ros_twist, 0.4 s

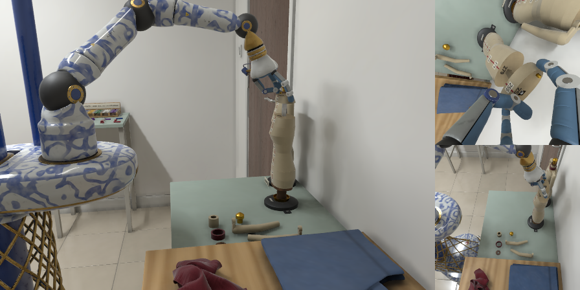R 679 155 373, 40 0 -92, 92 -3 40, 91, tips 0 28 100, 59 29 148, -60 31 147. Base. Camera 331 -967 533, 13 96 -26, 99 -14 -2

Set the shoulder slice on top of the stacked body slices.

twist: {linear: {x: 0.001, y: -0.002, z: -0.023}, angular: {x: 0.00, y: 0.00, z: 0.00}}
gripper: {position: 0.077}
thumb: {thumb_x: 0.000, thumb_y: 0.000, thumb_z: 0.000}
index: {index_x: 0.000, index_y: 0.000, index_z: 0.000}
middle: {middle_x: 0.000, middle_y: 0.000, middle_z: 0.000}
cmd_vel: {linear: {x: 0.000, y: 0.000}, angular: {z: 0.000}}
